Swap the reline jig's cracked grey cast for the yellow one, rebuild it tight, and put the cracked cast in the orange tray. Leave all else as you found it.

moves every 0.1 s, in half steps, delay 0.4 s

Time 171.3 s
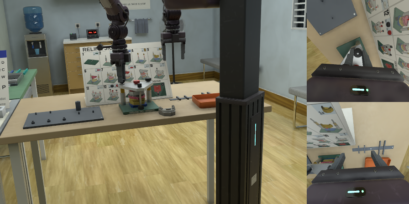C515 R528556658500600500597500524082e590454681 L468572617501600499539500592025e448452566

L500502497501616498500e503504503
L501502498500618500500e502504504
L501502498500618500500e502504504
L501502498501618498500e499502502
L501502498500610500510e500504503
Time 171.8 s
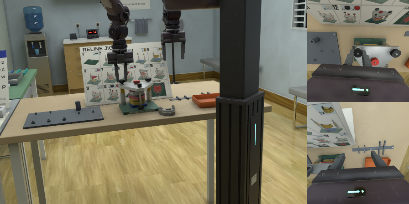C515 R528556658500600500597500524082e590454681 L467572617500600499600500505025e448451566

L501502498500568500509
L500502497501524498500
hold
L500500497500492500500e495514496
L501498498500450500500e486542483
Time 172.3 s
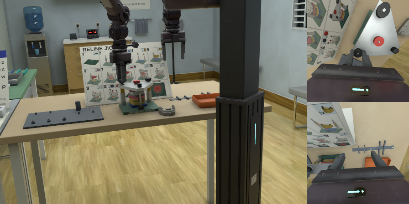C515 R528556658500600500597500524082e590454681 L467572617499600500550500413025e448451566

L501498496500406500500
L500498494500388500500
L500498497500384500500
L500500497500384500500
L501500498500384500500
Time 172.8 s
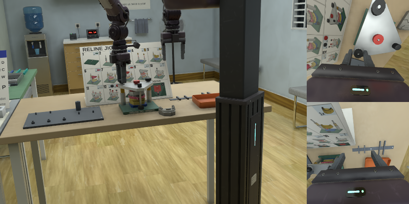C515 R528556658500600500597500524082e590454681 L467573618500600500555500417034e446455564

L501498498500384500500
L500498497500384500500
L501500496500384500500e502522494
L503500497500384500500
L501498498499384502500
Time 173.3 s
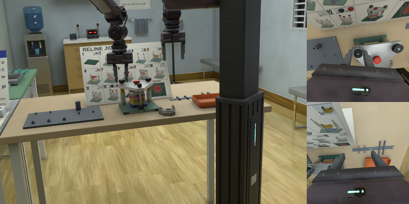C515 R528556658500600500597500524082e590454681 L467573617500600500599500512034e444466557

L500498497500384500500
L500498497500384500500
L501500496500384500500e505520497
L500500497500384500500e502504501
L501498498500384500500e502502501
